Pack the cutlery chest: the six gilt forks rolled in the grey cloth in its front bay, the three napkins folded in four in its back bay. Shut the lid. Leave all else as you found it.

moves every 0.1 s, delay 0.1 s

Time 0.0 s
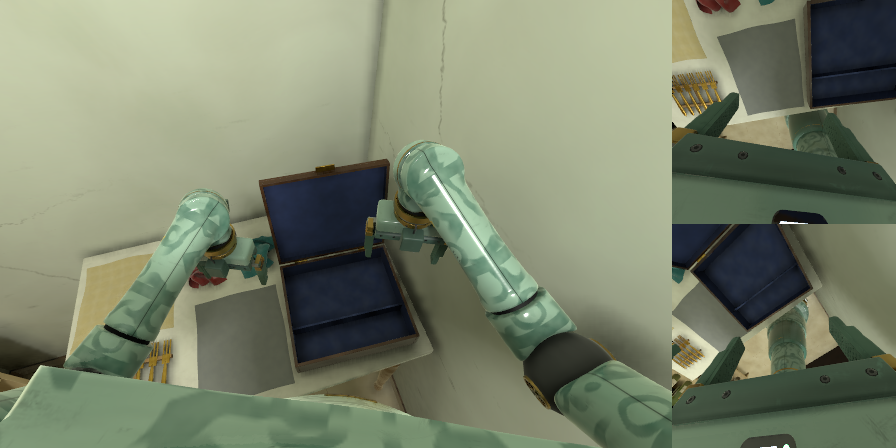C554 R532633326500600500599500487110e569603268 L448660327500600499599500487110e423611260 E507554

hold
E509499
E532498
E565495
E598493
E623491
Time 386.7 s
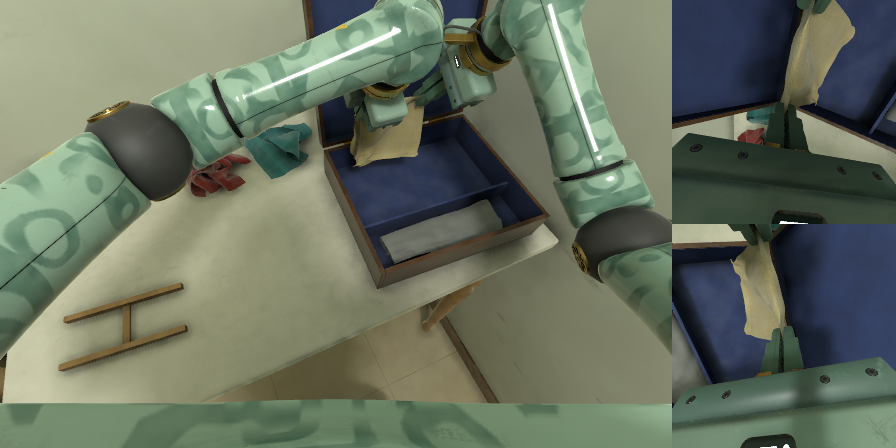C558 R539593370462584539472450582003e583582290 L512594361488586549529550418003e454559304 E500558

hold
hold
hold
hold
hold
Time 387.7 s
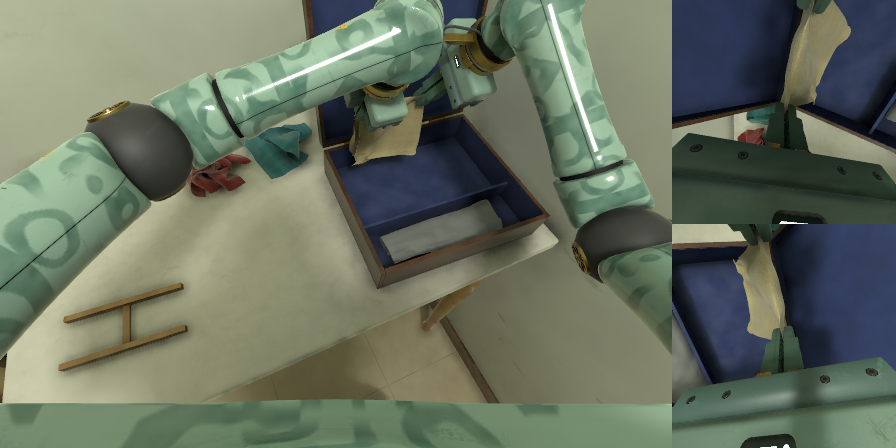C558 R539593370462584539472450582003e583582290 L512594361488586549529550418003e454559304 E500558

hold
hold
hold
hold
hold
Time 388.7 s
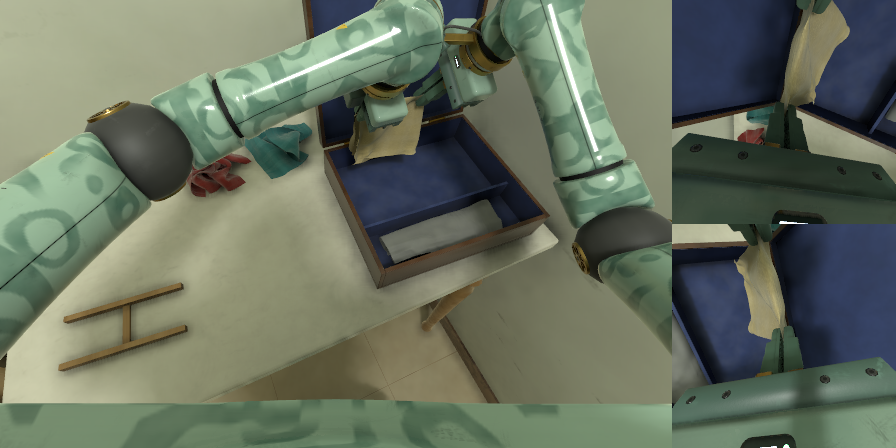C558 R539593371462584539472450582003e583582290 L512595361488586549529550418003e454559304 E500558

R496521504 L497521505
R497518506 L496519506
R496516508 L495517508
R495515510 L495515511
R495514513 L495513513
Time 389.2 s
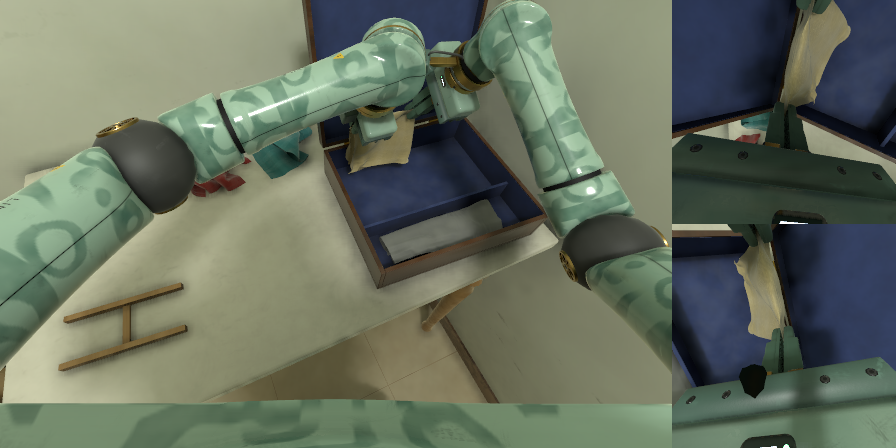C558 R537603374462584538471450582003e580584289 L510605365488586549529550418003e454563303 E500558

R495513514 L495512513
R495512511 L495512511
R497512508 L496512508
R498511503 L499511503
R500510498 L501510498
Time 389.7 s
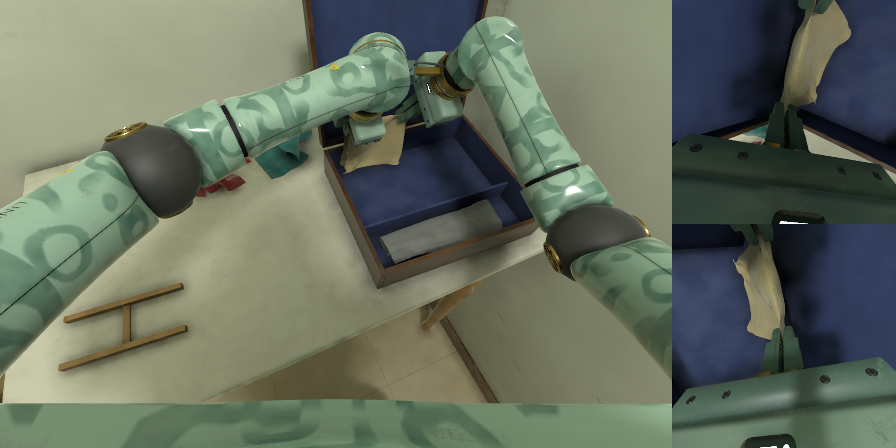C558 R534611380462584539471450582003e576583292 L508612370488586549529550418003e455564302 E500558

R502507494 L502507495
R503504492 L503504492
R504502489 L504502488
R505502486 L505502486
R506502484 L506502484
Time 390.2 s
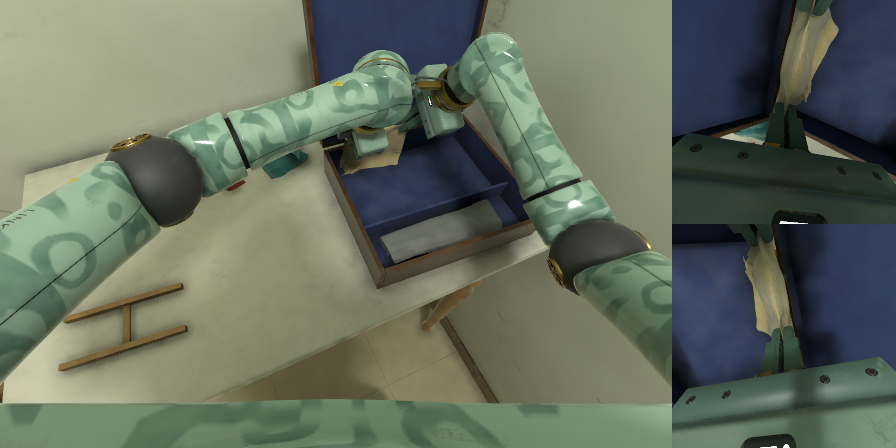C558 R536614376462584539472450582003e577586289 L510615367488586549529550419003e455566301 E500558

R506502483 L506503483
R507503484 L506503484
R506504484500500501500e508512486 L506504484501500500500
R506505483501500501500e508513484 L507505483
R506505483 L506505483501500501500
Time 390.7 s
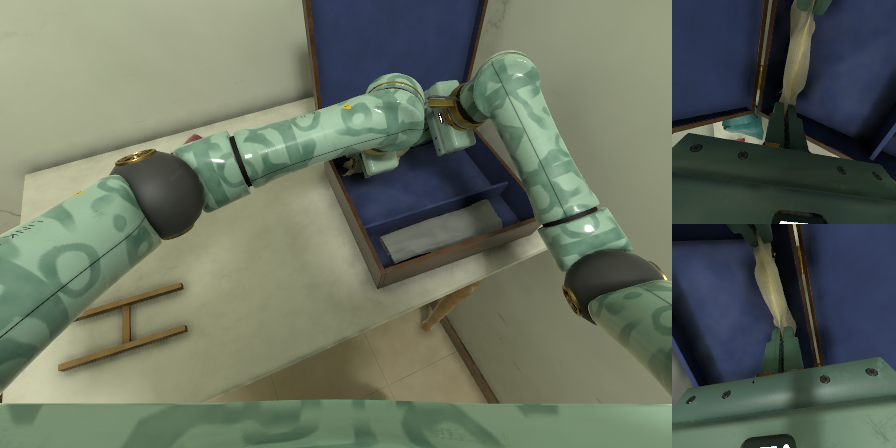C558 R539616367462584539472449581003e583592282 L513617358488586550529551419003e454570300 E500558

R504503489 L504503489
hold
hold
hold
L500499499
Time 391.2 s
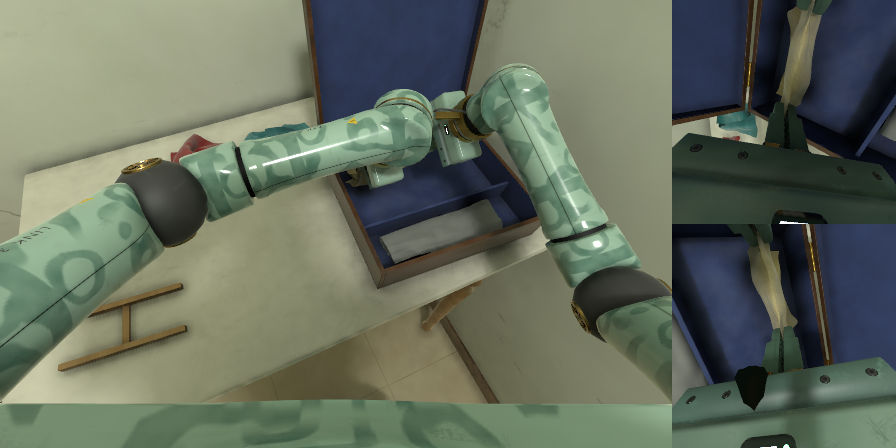C558 R541617364462583540472449581003e585594277 L514619354487585550528552419003e455572298 E500558

hold
R500499499
hold
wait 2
R502503495501500500500 L502503495501500500500
R504507490502500501500 L504507490
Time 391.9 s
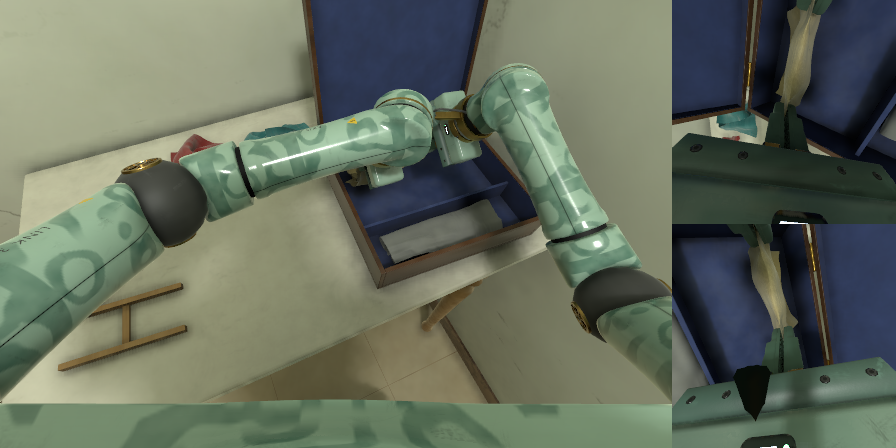C558 R541617364462583540472448581003e586594277 L515619354487585550528552419003e455572299 E500558

R505509487 L505509488502500501500
R504509488501500501500 L504509488
R504509490501500500500 L504510489501500500500
R503510490502500500500 L504510490502500500500
R504510490502500501500 L504510490
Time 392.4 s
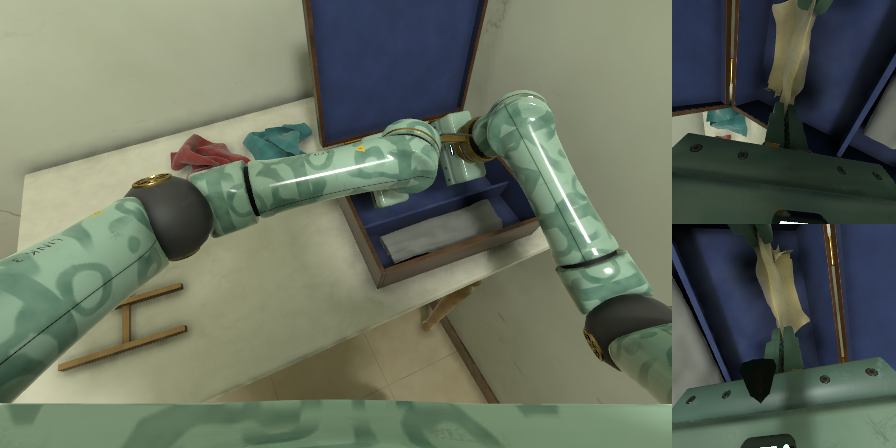C558 R543622358461582542472446579003e589598270 L517624348487584553528554421003e456576296 E500558

R504510490 L503510490501501501500
R503511491501500501500 L503510491501501501500
R503511491502500500500 L503511491502500501500
R503511492502500500500 L503511492
R503510493 L503510493501500500500
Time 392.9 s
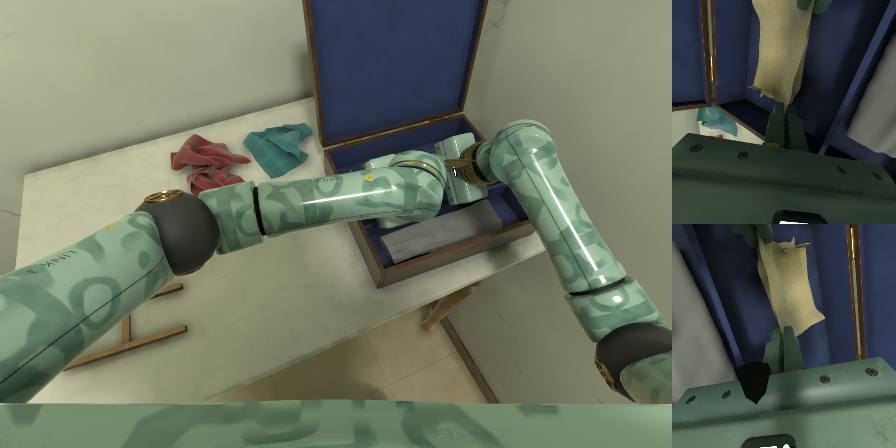C558 R545628353460580545473443578003e591601263 L519630343486582555527557422003e457579294 E500558

R502507495 L501507495501500500500
R500502498501500500500
hold
L500499500
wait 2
R501502498 L501502498
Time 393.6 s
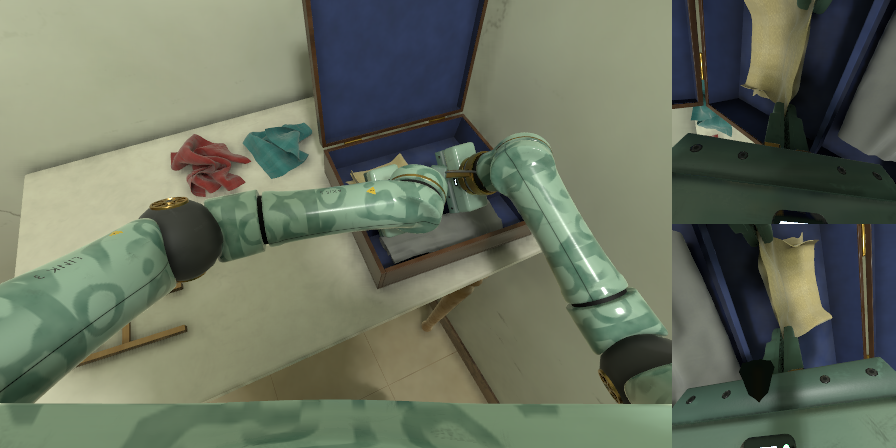C558 R546631351460580546473442577003e592603260 L519632342485582556527558423003e458581292 E500558

R501504496499500500500e498502496 L502504496499500500500e501498500
R502505495 L502505495
R501505496499500500500 L501504496499500499500
R501503497 L501503497
L500501499
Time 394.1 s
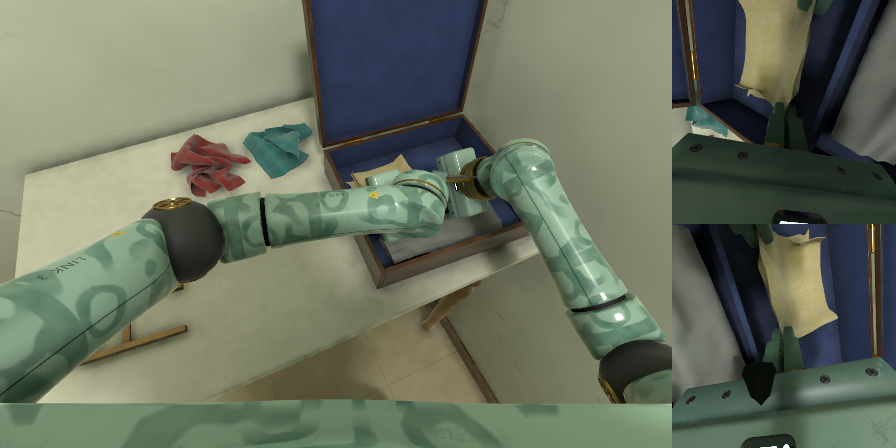C558 R546633350460580544473443578003e592603258 L520635340486582555527557422003e458581292 E500558

hold
hold
R500499500500500500513 L500499499500500500513
hold
R500499499 L500499499
